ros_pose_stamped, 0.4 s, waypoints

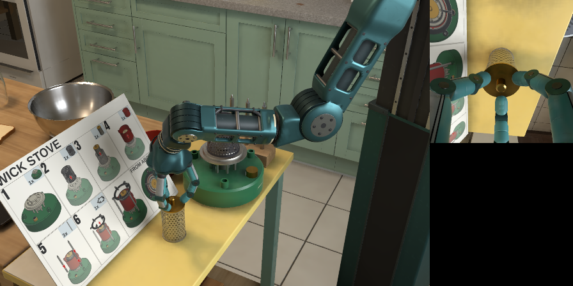R 434 -258 112, 0 0 -100, -1 100 0, 34, tips 0 -25 153, 22 13 152, -22 13 152. Base. Camera 903 501 817, -52 -67 -53, -78 62 -1
pose: {position: {x: 0.4344, y: -0.2582, z: 0.1123}, orientation: {x: -0.007, y: 1.000, z: -0.001, w: 0.001}}
gripper: {position: 0.0344}
thumb: {thumb_x: 0.0000, thumb_y: -0.0254, thumb_z: 0.1526}
index: {index_x: 0.0222, index_y: 0.0128, index_z: 0.1524}
middle: {middle_x: -0.0221, middle_y: 0.0128, middle_z: 0.1524}
base: {forward: 0.0000, left: 0.0000, turn_left: 0.000}

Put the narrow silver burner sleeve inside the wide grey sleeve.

gripper: {position: 0.0215}
thumb: {thumb_x: 0.0000, thumb_y: -0.0183, thumb_z: 0.1525}
index: {index_x: 0.0161, index_y: 0.0091, index_z: 0.1524}
middle: {middle_x: -0.0161, middle_y: 0.0091, middle_z: 0.1525}
